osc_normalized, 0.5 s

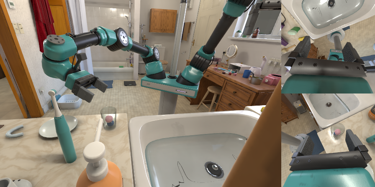R 800 -119 985, -16 87 -47, 97 22 8, 94. L 647 368 1213, 0 0 -100, 0 -100 0, 94. Camera 1130 218 1199, -82 -38 -44, -44 90 4

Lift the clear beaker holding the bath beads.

[0.148, 0.089, -0.106, 0.131, 0.144, -0.200, -1.00, 0.000, 0.000, 0.000, 0.000, 0.000, 0.000, -1.00]
